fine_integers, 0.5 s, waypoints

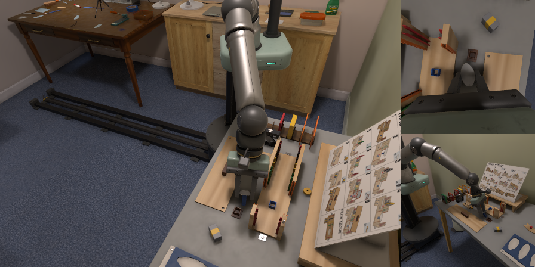R 796 -66 27, 35 -7 -93, -20 -98 0, 31. Base. Camera 1229 -146 671, -73 -6 -68, -2 100 -6
79641,-6575,2722,30411,-3141,5637,3086,0,0,0

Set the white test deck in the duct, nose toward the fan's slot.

79629,-6569,4870,30414,-3147,5631,2701,-8,-23,0
